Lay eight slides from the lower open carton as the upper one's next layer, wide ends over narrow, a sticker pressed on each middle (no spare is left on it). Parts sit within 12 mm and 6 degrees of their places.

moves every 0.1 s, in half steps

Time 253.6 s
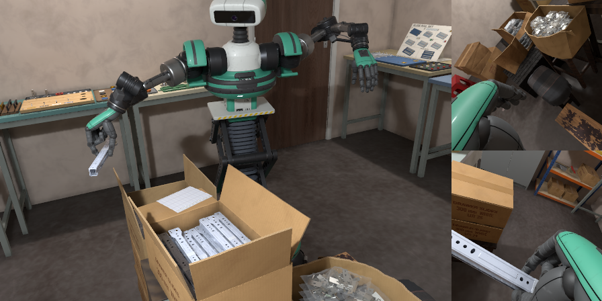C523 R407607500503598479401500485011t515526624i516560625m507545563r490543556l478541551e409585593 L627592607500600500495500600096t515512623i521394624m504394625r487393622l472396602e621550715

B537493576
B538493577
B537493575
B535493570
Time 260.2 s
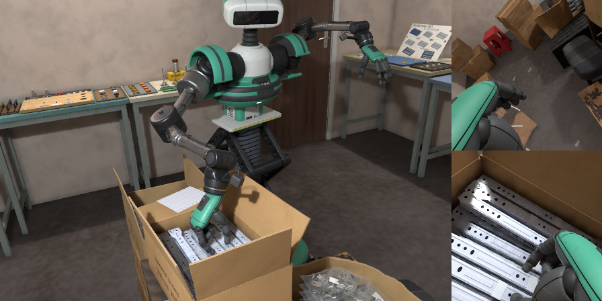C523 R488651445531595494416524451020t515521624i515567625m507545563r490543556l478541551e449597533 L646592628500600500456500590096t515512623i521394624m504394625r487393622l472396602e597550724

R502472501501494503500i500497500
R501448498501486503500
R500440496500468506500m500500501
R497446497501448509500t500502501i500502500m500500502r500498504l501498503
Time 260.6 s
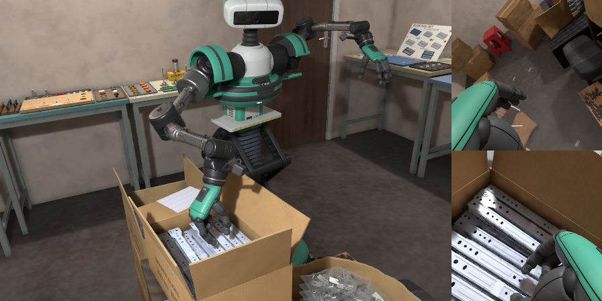C523 R488642444529596498422522441018t515521624i516564625m507545563r490543556l478541551e448594533 L646592628500600500456500590096t515512623i521394624m504394625r487393622l472396602e597550724

R497448497499436513500t500503501i500504500m500499507r500499504l501498505
R497450497497432512500m499499504r500498507l500499504
R498450499496432511500t500502500m499499507l500499502e469470507
R500450500494432510500m499500505r500499505l500500502e469468507
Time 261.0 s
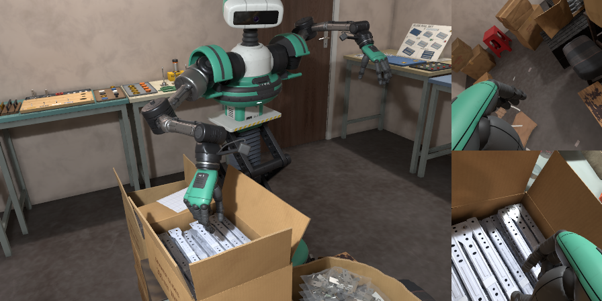C523 R487632444518598508457516411017t516524625i516568625m506544569r490540563l478540555e442589534 L646592628500600500456500590096t515512623i521394624m504394625r487393622l472396602e597550724

R503448503492432510500t499501500m500500505r500500502
R502450505492432510500r500500502l500500502
R504450506490432509500m500500502
R504452506489432506500l500500502
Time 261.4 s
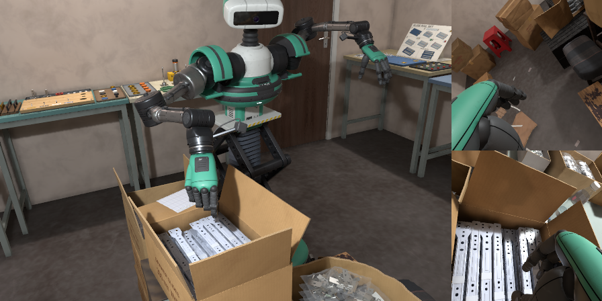C523 R488621445506599509504508400016t515525625i516568625m506543574r490540566l478539558e437584536 L646592628500600500456500590096t515512623i521394624m504394625r487393622l472396602e597550724

R505452509488432504500
R503454510488434504500
R503462510490444503500l501500501
R501470507491456501500
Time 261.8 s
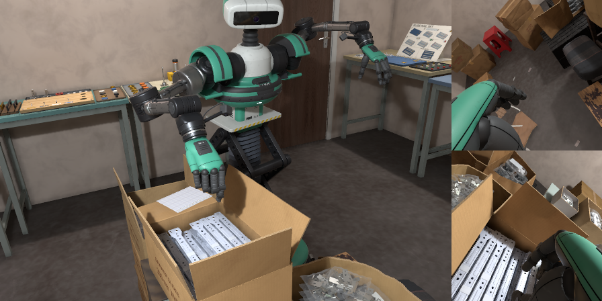C523 R488612447500600502548502412016t515525625i516568625m506543574r490540566l478539559e434581538 L646592628500600500456500590096t515512623i521394624m504394625r487393622l472396602e597550724

R501484503496474500500
R500494500
hold
hold
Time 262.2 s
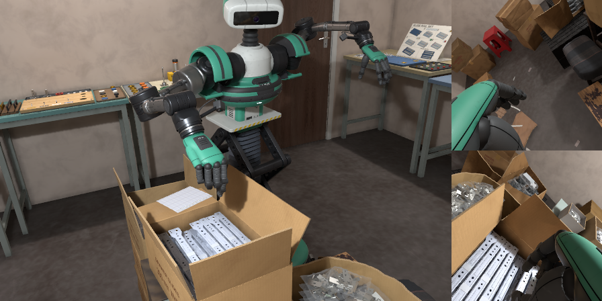C523 R489610447500600500558500418016t515525625i516568625m506543574r490540566l479539559e434581538 L646592628500600500456500590096t515512623i521394624m504394625r487393622l472396602e597550724

hold
B495502491
B487505474
B479508457
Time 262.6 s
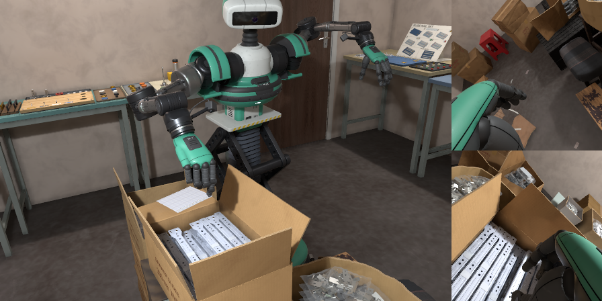C523 R479611452499600501554501416016t515525625i516568625m506543574r490540566l479539559e430581543 L645593624500600500461500592096t515512623i521394624m504394625r487393622l472396602e599550724

B474510445
B470512437
B469513436
B472512442
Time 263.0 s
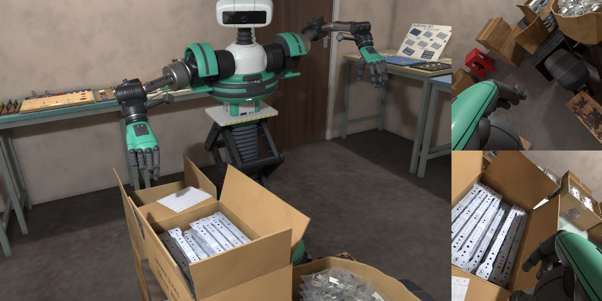C523 R447610473500600500540500408016t515525625i516568625m506543574r490540566l479539559e413581572 L638592617500600500476500597096t515512623i521394624m504394625r487393622l472396602e611550721

B478509454
B486505471
B494502488
hold
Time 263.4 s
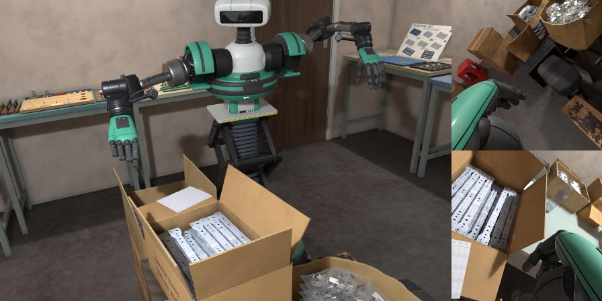C523 R431610487500600500531500405016t515525625i516568625m506543574r490540566l479539559e406581589 L635592613500600500485500599096t515512623i521394624m504394625r487393622l472396602e617550719

hold
hold
hold
hold
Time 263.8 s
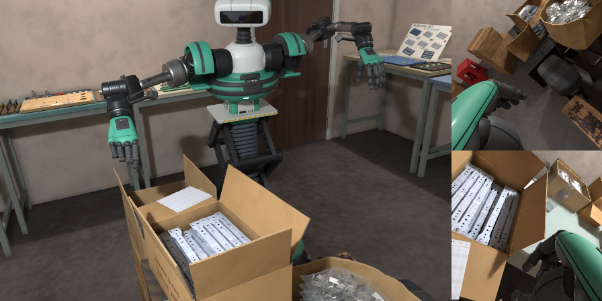C523 R431610487500600500531500405016t515525625i516568625m506543574r490540566l479539559e406581589 L635592612500600500485500599096t515512623i521394624m504394625r487393622l472396602e617550719

hold
hold
hold
hold
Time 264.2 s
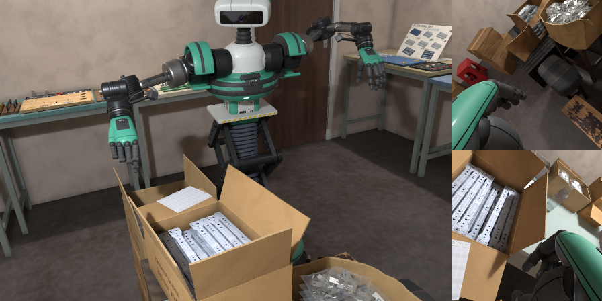C523 R431610486500600500531500405016t515525625i516568625m506543574r490540566l479539559e406581589 L635592612500600500485500599096t515512623i521394624m504394625r487393622l472396602e617550719

R507522526500480500500t500501500i499499500
R514548551500458500500
R518572572500440500500
R523582582498430499500i500499500
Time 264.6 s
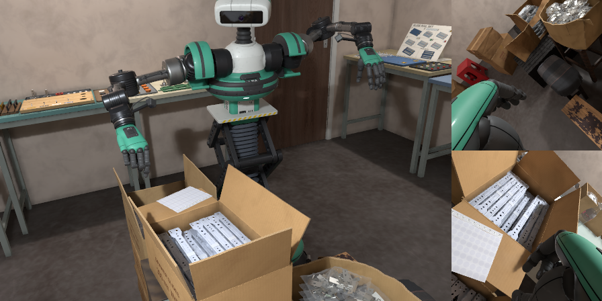C523 R434622498499600500560501420015t515526625i515568626m506543574r490540566l479539559e401577596 L635592612500600500485500599096t515512623i521394624m504394625r487393622l472396602e617550719

R524588590498426499500
R524588590500424500500
R524590590501424498500
R524592590501424498500
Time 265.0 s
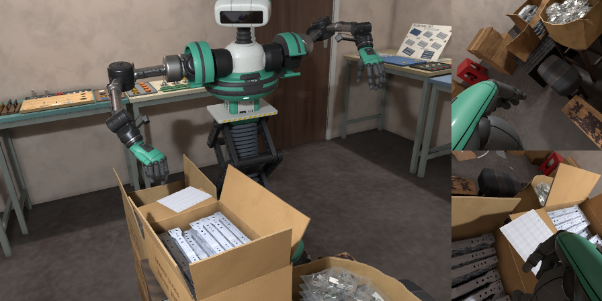C523 R439638514499600499590500457015t515526625i515568626m506543574r490540566l479539559e398571601 L635592612500600500485500599096t515512623i521394624m504394625r487393622l472396602e617550719

R525594588500424500500
R525598583502424501500
R523606567503426499500
R519612549503430499500
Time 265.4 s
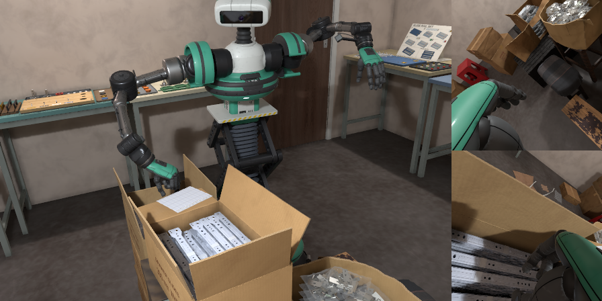C523 R445662532500600500599500516015t515526625i515568626m506543574r490540566l479539559e400579599 L635592612500600500485500599096t515512623i521394624m504394625r487393622l472396602e617550719

R517604528502440501500e539590468
R512586513502452501500
R507548503500472500500
R503518503
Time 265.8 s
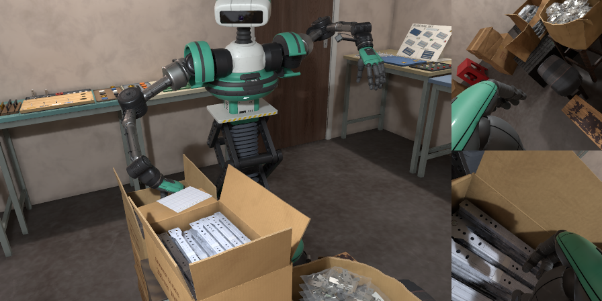C523 R447676535501600500590499544015t515526625i515568626m506543574r490540566l479539559e407595594 L635592612500600500485500599096t515512623i521394624m504394625r487393622l472396602e617550719

R500500500499500502500
hold
hold
hold
hold
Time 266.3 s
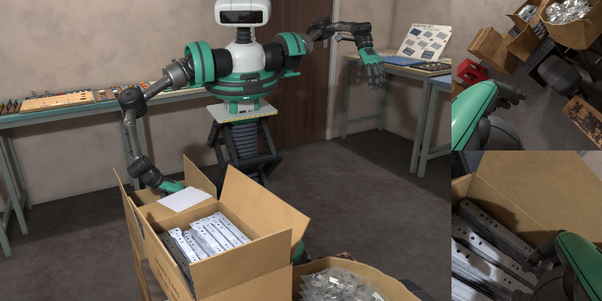C523 R447676535500600500590500543015t515526625i515568626m506543574r490540566l479539559e407595593 L635592612500600500485500599096t515512623i521394624m504394625r487393622l472396602e617550719

R497500501
R496500500
hold
hold
hold
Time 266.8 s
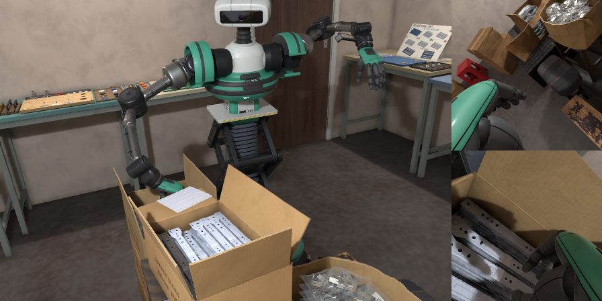C523 R446677535500600500590500543015t515526625i515568626m506543574r490540566l479539559e407595594 L635592612500600500485500599096t515512623i521394624m504394625r487393622l472396602e617550719

R502530505
R504556512500498500500
R504560512
R501542503
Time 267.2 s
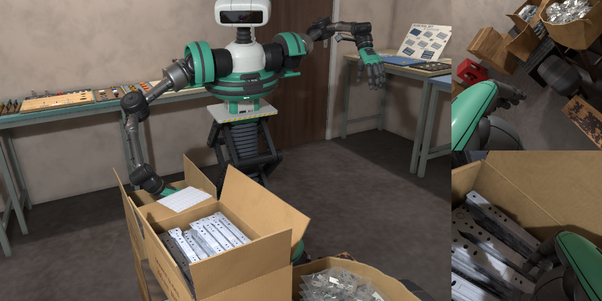C523 R447684536500600500590500544015t515526625i515568626m506543574r490540566l479539560e409600593 L635592612500600500485500599096t515512623i521394624m504394625r487393622l472396602e617550719

R496526499
R491516496
R485512494
R485510494
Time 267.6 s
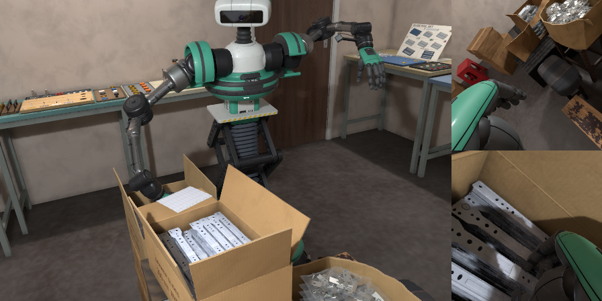C523 R445690536500600500590500544015t515526625i515568626m506543574r490540566l479539559e412602592 L635592613500600500485500599096t515512623i521394624m504394625r487393622l472396602e617550719

R491512494
R500518500
R504516501i500498500
hold
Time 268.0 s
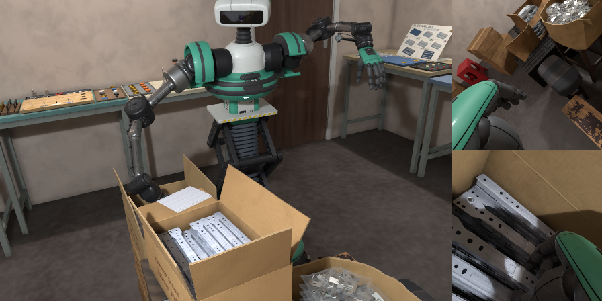C523 R445692535500600500590500544015t515526625i515567626m506543574r490540566l479539560e413604592 L635592612500600500485500599096t515512623i521394624m504394625r487393622l472396602e617550719

hold
Rt500503500i500496500
Rt500505500i500494500
Rt500506500i500498500
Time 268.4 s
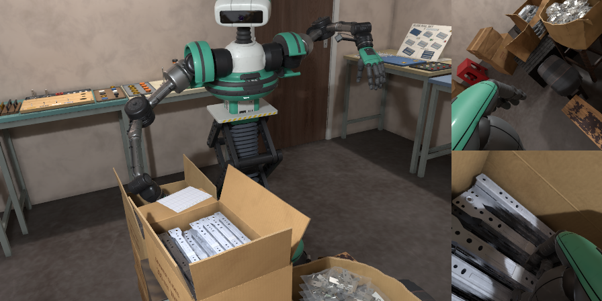C523 R445692535500600500590500544012t515527625i515566626m506543574r490540566l479539560e413604592 L635592612500600500485500599096t515512623i521394624m504394625r487393622l472396602e617550719

Rt500506500i500499499
Rt501509498i502488497m500500499r500500499l500500499
Rt501509497i502486497m500500497r500500498l500500498
Rt501511496i502485496r500500497
Rt501513496i502485496m500500497l500500498
R497502501t501514496m500500498r500501498
Rt501516496i502485496m500500498l500501498
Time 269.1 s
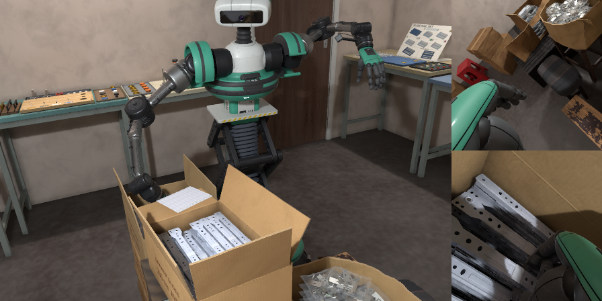C523 R445692535501600500590500544010t515528624i515564626m506544570r490541563l479539557e413604592 L635592612500600500485500599096t515512623i521394624m504394625r487393622l472396602e617550719

Ri502483495r500501498
Rt501518495m500500499
Rt502519494i503481493m500500499
hold
Rt502521493i504479492m500500499
hold
R498498499t502523492i504477492m500500499r500500499l500500499
R498474499t502524492i503476491m500500499
R498444499t502525491i503475490
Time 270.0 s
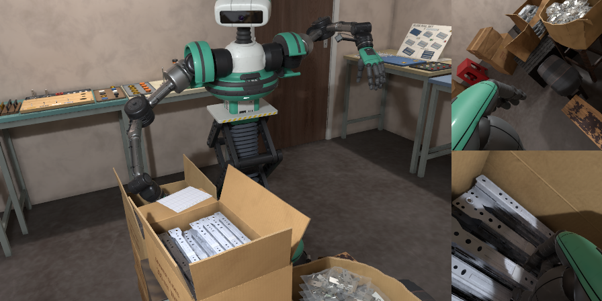C523 R445691536500600500590500544010t515529624i515563626m506544568r490541560l478540555e412603592 L635592612500600500485500599096t515512623i521394624m504394625r487393622l472396602e617550719

R499416497t503526491i505474490m500500499r500501499
R496400499t503527490i505473489m500500499l501500499
R496396499t503528489i505472488
R496400500t503529489i504471488m500500499r499500499
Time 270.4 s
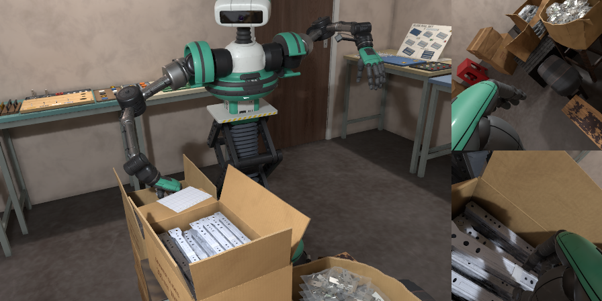C523 R444672535500600500590500544009t515529624i518563626m506544567r490542560l479540554e405592595 L635592612500600500485500599096t515512623i521394624m504394625r487393622l472396602e617550719

R493420506t504530488i503470486
R489442517
R477464540t507532487i503468485m500500499r500500499l500501499
R463478565
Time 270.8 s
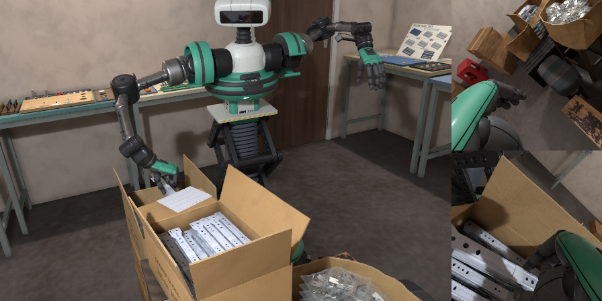C523 R441659539500600500590500544009t514529624i516563626m506544566r490542559l479541553e400580599 L635592612500600500485500599096t515512623i521394624m504394625r487393622l472396602e617550719

R457480580500500500500t507534485i506467484e478386539 Le500502500
R457468580t507535484i506466483m500501499
R469430556
R485396526500504500500t505537483i508464482r500501499l500500499
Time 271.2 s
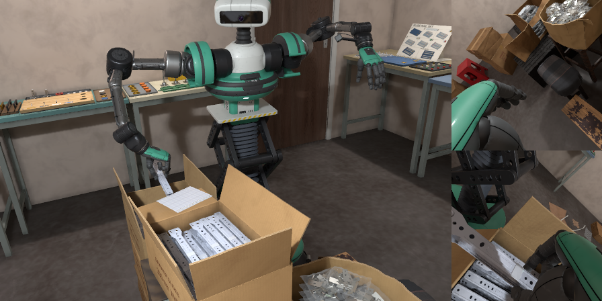C523 R433651555500600500590500544009t519530624i515563626m506545565r490542558l478541553e397557607 L635592612500600500485500599096t515512623i521394624m504394625r487393622l472396602e617550719

R502378494501518498500
R514380471501536498500t501538482i508462480m500500499r500501499
R525392450501554498500e501474530
R531406439501564498500t501540480i509461478m500500499r500500499e496494526
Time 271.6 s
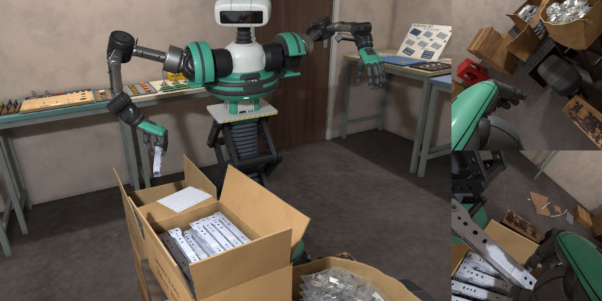C523 R435630551500600499596500527009t519530624i515563626m507545564r490543557l478541552e398545615 L635592612500600500485500599096t515512623i521394624m504394625r487393622l472396602e617550719

R531414433501570498500e494506519
R531418433501570498500t501541479i509459477m500500499e497502514
R529428443501560498500
R522444457500546500500
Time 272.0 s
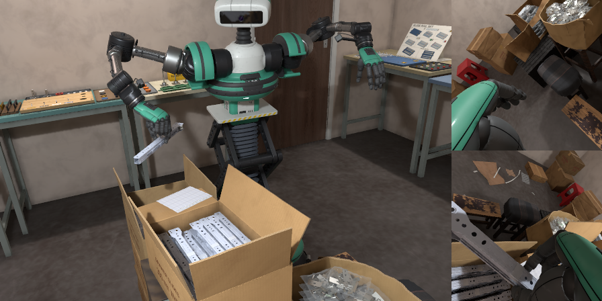C523 R442610536500600501596500473009t518530624i515564626m507545563r490543557l478541552e398545618 L635592612500600500485500599096t515512623i521394624m504394625r487393622l472396602e617550719

R512468477498526499500
R506488491
hold
hold
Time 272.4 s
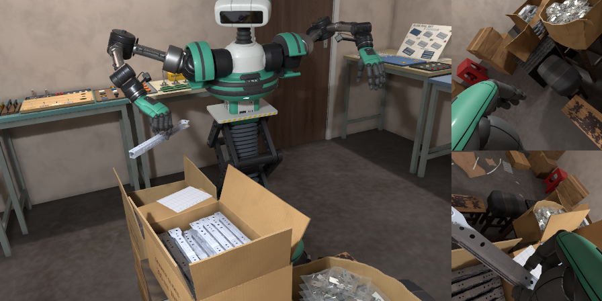C523 R444607533501600500593500462009t517530624i515564626m507545563r490543557l478541552e398543618 L635592612500600500485500599096t515512623i521394624m504394625r487393622l472396602e617550719

B500500501
R500496500 B505498510
B513496526
B521494543
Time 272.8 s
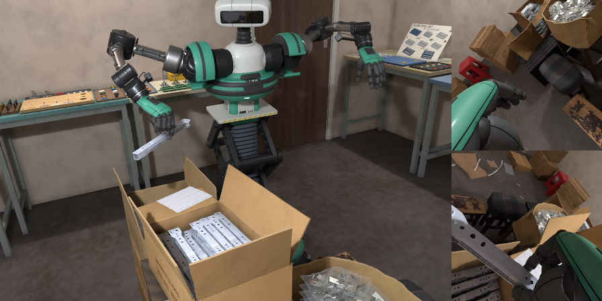C523 R448606529501600499594499466009t517530624i515564626m507545563r490543557l478541552e400543611 L636592615500600499481501598096t515512623i521394624m504394625r487393622l472396602e614550720

B527492556
Rt502540480i509458476r500501499l500501499 B531491563
B532491565
B529492559
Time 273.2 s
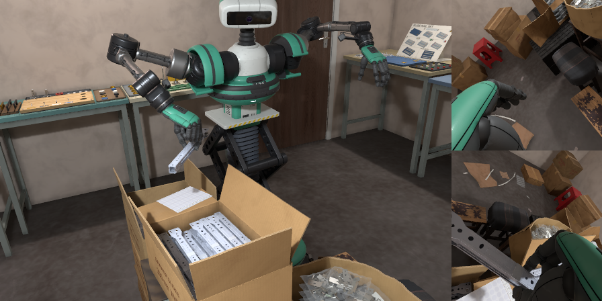C523 R473607505501600500598499483009t515530624i515564626m507545563r490543556l478542551e411543579 L643592623500600500465500594096t515512623i521394624m504394625r487393622l472396602e603550724

B523494548
B515496532
hold
Rt509539480
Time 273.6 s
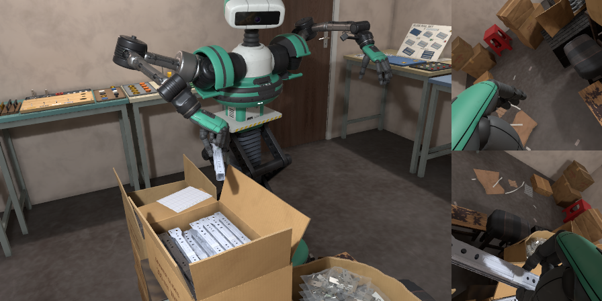C523 R489607494500600500600500492008t511531624i515564626m507545563r490543556l478542551e419543562 L647593628500600500456500590096t515512623i521394624m504394625r487393622l472396602e596550725

hold
hold
hold
R502500494500504500500
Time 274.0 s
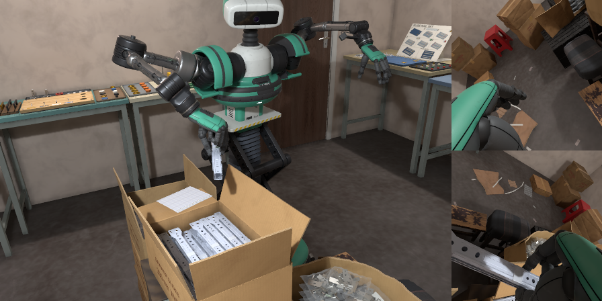C523 R488607495501600500600499492009t512531624i516564626m507545563r490543556l478542551e419543562 L646592629500600500456500590096t515512623i521394624m504394625r487393622l472396602e596550725

R500498485500520500500
R496498473500538500500t510540480
R493498458500556500500
R495500448500568500500e513468505
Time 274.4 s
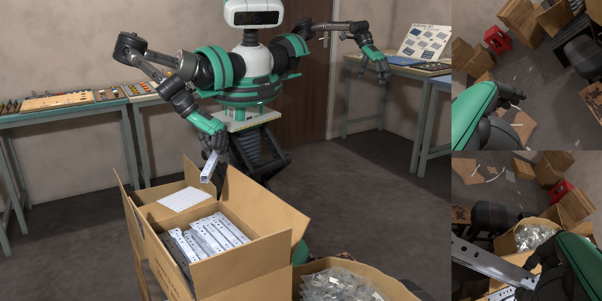C523 R487607489500600500595500468009t513531624i516564626m507545563r490543556l478542551e420540563 L646592629500600500456500590096t515512623i521394624m504394625r487393622l472396602e596550725

R495500444500574500500e528454500
R495500442498574499500e549430496
R495500444498574499500e575414489
R496498445498574499500e594414482
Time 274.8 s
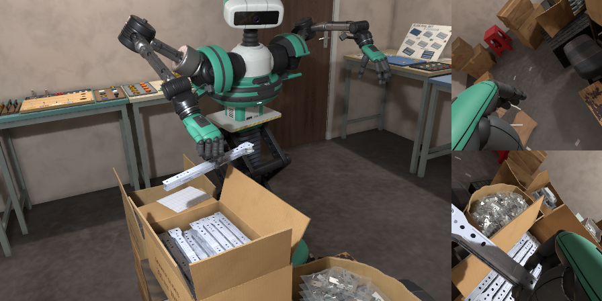C523 R486608477500600501565500424009t517530624i515564626m507545563r490543556l478542551e430527562 L646592629500600500456500590096t515512623i521394624m504394625r487393622l472396602e596550725

R498498445497574501500e611424476
R498498445498574499500e625434473
R501500449500568500500e611460469
R500500451500564500500e575488468
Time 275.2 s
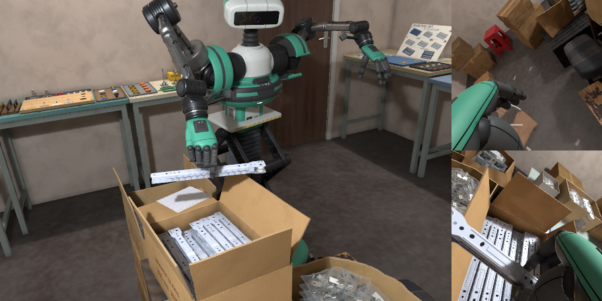C523 R485609466500600501518501402009t518530624i515564626m507545563r490543556l478542551e452515556 L646592629500600500456500590096t515512623i521394624m504394625r487393622l472396602e596550725

R497500449498566499500e552506463
R492500445498570499500t503540479e546518456
R492500445500574500500e540530449
R494502446499574502500e533544444
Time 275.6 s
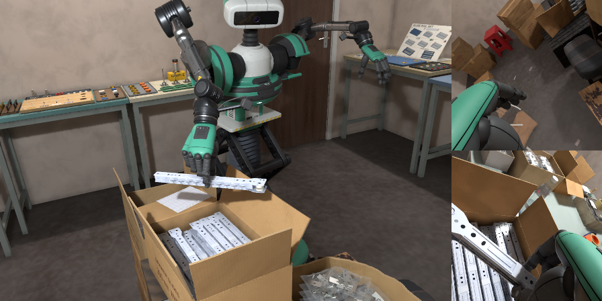C523 R484610455501600501468501405009t518531624i515564626m507545563r490543556l478542551e462519546 L646592629500600500456500590096t515512623i521394624m504394625r487393622l472396602e596550725

R495500444499574502500e530556441
R495502444500574500500e534568436
R494526450501568498500e537582435
R494562457498558499500t502540480e538596438
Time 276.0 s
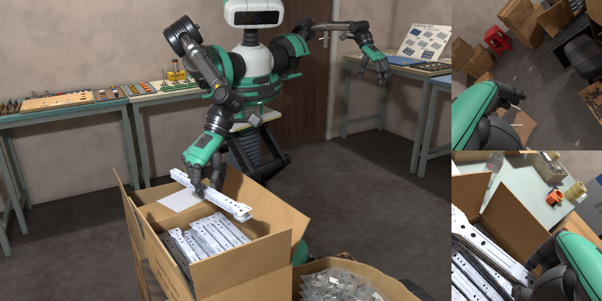C523 R483612443500600501425501434009t518531624i515564626m507545563r490543556l478542551e469533533 L646592629500600500456500590096t515512623i521394624m504394625r487393622l472396602e596550725

R490600470500540500500e523604447
R493616484500520500500e509594463
R493612495
R496594499
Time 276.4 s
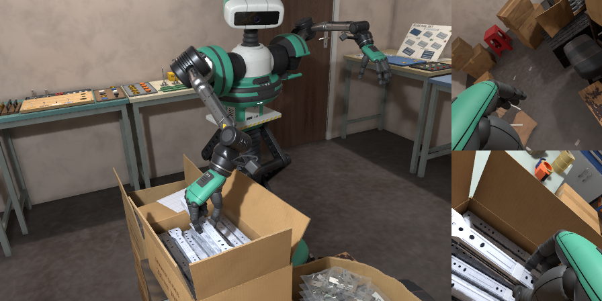C523 R481635439500600501413501450009t516531624i515564626m507545563r490543556l478542551e472552524 L646592629500600500456500590096t515512623i521394624m504394625r487393622l472396602e596551725

R500560500
hold
hold
R500496500
